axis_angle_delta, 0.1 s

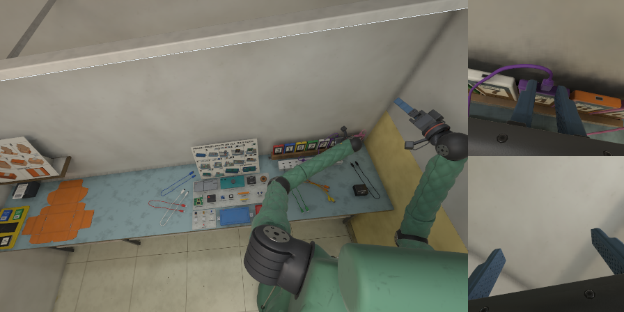R 758 -40 737, 75 65 -13, -42 62 66, 110. L 979 92 173, 62 34 -71, 48 -88 0, 24. Base. Camera -2 228 1422, 42 30 -85, 42 -90 -11

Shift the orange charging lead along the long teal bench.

left position: -1.0 -0.5 0.8
base: 0.0 0.0 0.0
